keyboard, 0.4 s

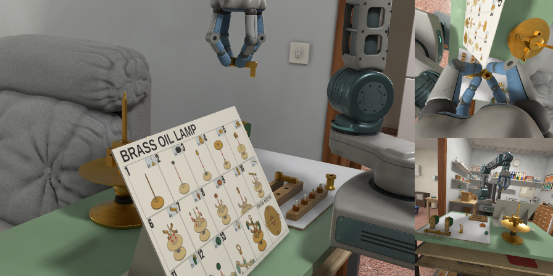R 63 125 1091, 0 100 0, -49 0 87, 21, tips 0 -19 157, 21 0 156, 0 21 157, -20 0 157. Base. Camera 498, 1 26 96, 100 -4 0

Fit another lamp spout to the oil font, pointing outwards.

> a68 r6 s32 q17 x14
